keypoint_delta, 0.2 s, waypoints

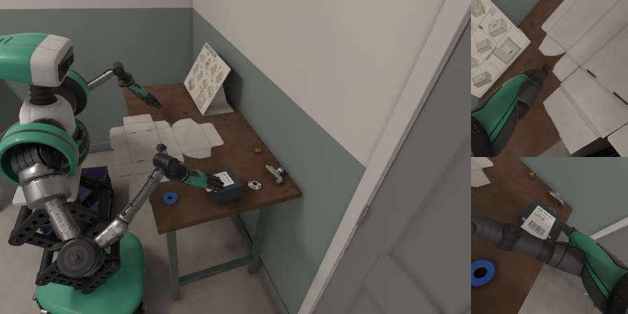R -84 781 749, -5 100 3, 87 3 49, 96, tips 122 1 31, 27 146 94, 4 153 102, -18 145 98, -38 124 85. L -433 820 1373, -15 99 -4, -96 -16 -25, 28, tips 55 -104 75, 26 -140 101, 4 -154 102, -18 -145 97, -40 -121 88. Base. Camera 1771, 5 63 78, 100 -8 0

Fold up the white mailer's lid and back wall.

R520521485506505506507497505t500499501i500500500m500500500r500499500l500499500 L500500500496500499504501501t500500500i500497496m500500500r500500500l501500500 B500500500
